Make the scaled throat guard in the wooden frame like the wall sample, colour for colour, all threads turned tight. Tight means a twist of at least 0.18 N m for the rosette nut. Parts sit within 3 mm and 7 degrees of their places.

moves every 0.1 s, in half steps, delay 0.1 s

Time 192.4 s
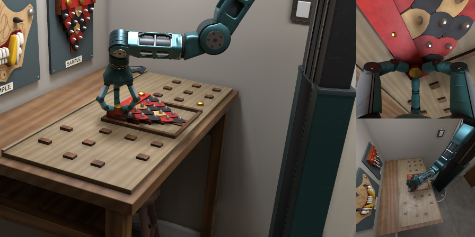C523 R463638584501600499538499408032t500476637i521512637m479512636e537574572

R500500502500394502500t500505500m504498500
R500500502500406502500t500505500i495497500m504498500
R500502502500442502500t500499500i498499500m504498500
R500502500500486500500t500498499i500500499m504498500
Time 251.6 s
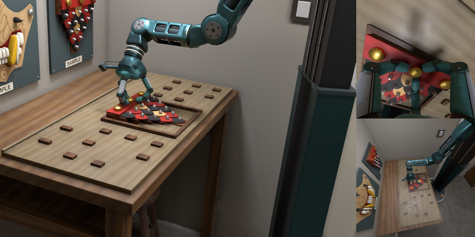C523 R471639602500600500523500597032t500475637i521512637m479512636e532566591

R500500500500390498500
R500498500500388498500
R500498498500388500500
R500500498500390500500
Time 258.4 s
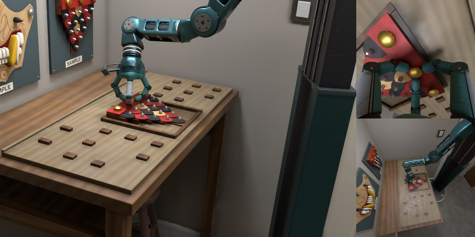C523 R471639602500600501478499597032t500475637i521512636m479512637e523561593

R498498498500390500500
R498498498500390500500
R500500498500390498500
R500500498500390498500
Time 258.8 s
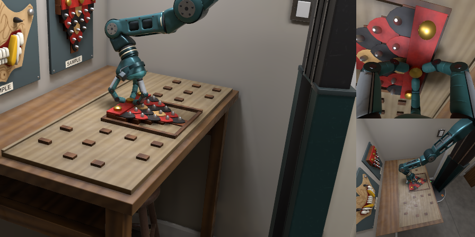C523 R471639602500600500413500549032t500475637i521512636m479512637e512552591

R500500500500388500500
R500500500500388502500
R502500500502390500500
R502500500502390500500
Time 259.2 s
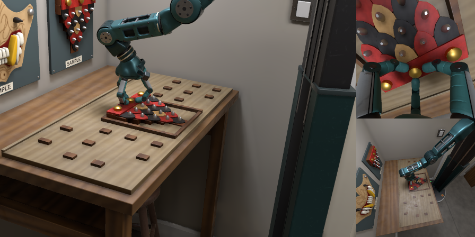C523 R471639602499600500405499469032t500476637i521512636m479512637e516557583

R500500498500390500500
R502500498500390500500
R502500500502390500500
R502500500502388502500
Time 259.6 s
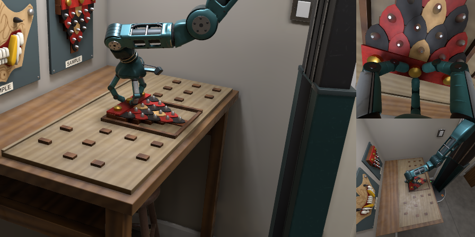C523 R471639602500600499459500409032t500476637i521512636m479512637e530567578

R502500500500388500500
R502500500500390500500
R502502500500392500500t500504500i497498500m504498500
R502502502500394502500t500506500i496498500m505497500
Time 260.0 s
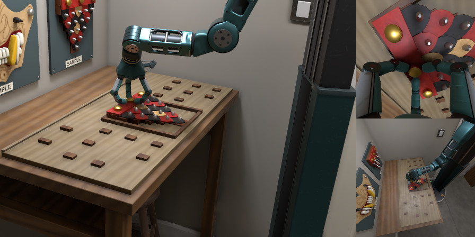C523 R471639602500600500540500408032t500476637i521512636m479512637e544573577

R500500502500404502500i496498500
R500500500500442502500t500499499i496498500m505497499
R500500500500486500500t500500499i499500500m501500499
R502500500498536500500t500503498i495497497m505497497
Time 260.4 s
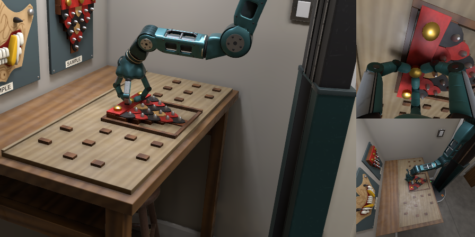C523 R471639602500600500582500443024t500478637i517510637m484509637e550574577

R500502500500576500500t500508496i491495494m510494493
R500502500500598500500t500510494i488493491m513492490
R500500500500608500500m512493491
R500500500500612498500
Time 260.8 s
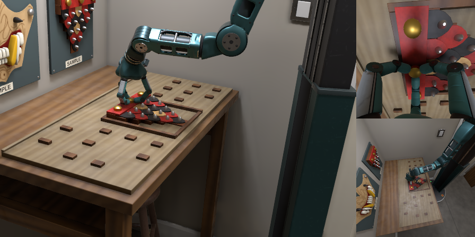C523 R471639602499600500538500408021t500480636i516509635m484509636e541572577

R500500500500612498500i489494493
R500500500500612500500
R500498500500610500500
R500498500500610500500
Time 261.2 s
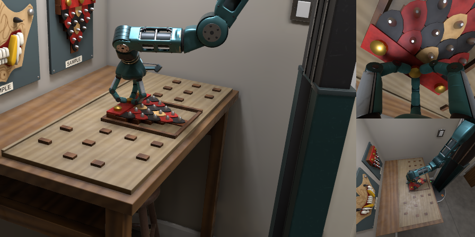C523 R471639602499600500457500410021t500480636i516509635m484509636e526565579

R502498500500612500500
R502498500500610498500
R502498500500610498500
R502498500500612500500
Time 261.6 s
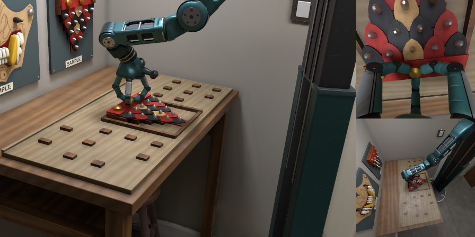C523 R471639602500600500404500471021t500480636i516509636m484509636e513555586

R502498500500612500500
R504498499500610500500
R504498499500610500500
R502500500500610500500
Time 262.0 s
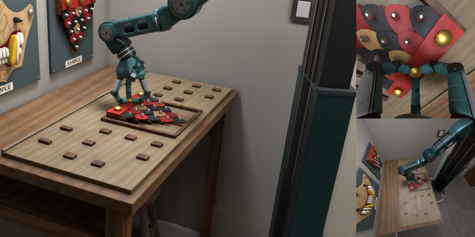C523 R471639602500600501414500551021t500480636i516509636m484509636e513553593

R502500500500612502500
R502500500500612502500
R502500500500612502500
R502500500500610502500
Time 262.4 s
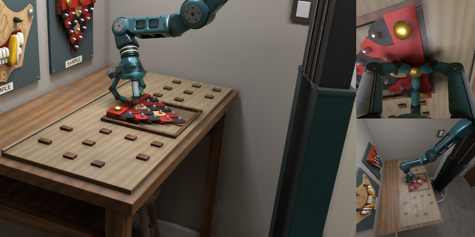C523 R471639602501600500480500598021t500480636i516509636m484509636e526563593

R502498500500610502500
R502498500500612502500
R500498500502614502500
R500498500502612502500
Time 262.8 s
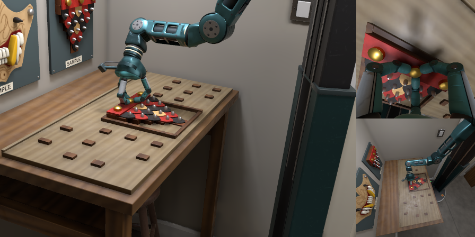C523 R471639602502600499559500581021t500480636i516509636m484509636e541571587

R500498500503610504500t500508495i490495493m511494492
R500498500503606504500t500504498i495497497m505497497
R500498500504600501500t500499500i500500501m500500501
R500498500504580501500i501500500m499501500
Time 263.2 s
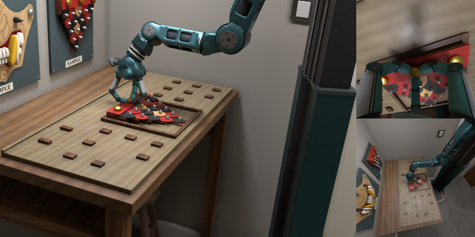C523 R471639602501600498599499513021t500480636i516509636m484509636e550574580

R498498500503542504500t500499500i501501500m498501500
R498498502503514504500t500498499i502501499m498501499
Rt500497499i503501499m497502499
Rt500497500
